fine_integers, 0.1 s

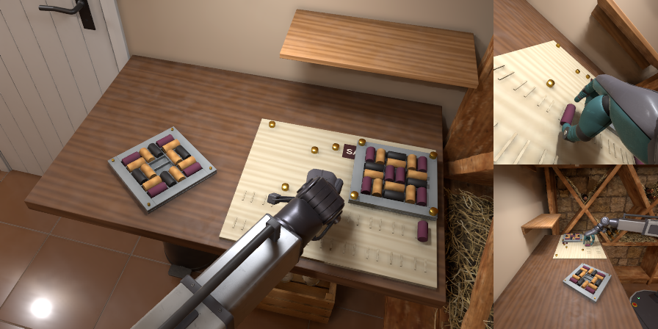R 647 -440 901, 12 -3 -99, 96 -25 13, 29, tips 15 14 122, 15 80 123, 6 36 86, -9 31 79, -18 32 70. Base. Camera 42 -300 1725, 66 1 -75, 1 -100 0
64695,-43954,90071,24081,18604,1240,2877,1501,1440,12174,1524,7991,12258,590,3644,8624,-890,3121,7859,-1844,3227,7022,0,0,0

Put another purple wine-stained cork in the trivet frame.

64715,-43982,89307,24078,18596,1232,1866,1501,1936,12172,1524,6838,12260,603,3574,8573,-890,3108,7813,-1825,3234,7063,-5,-1,-1
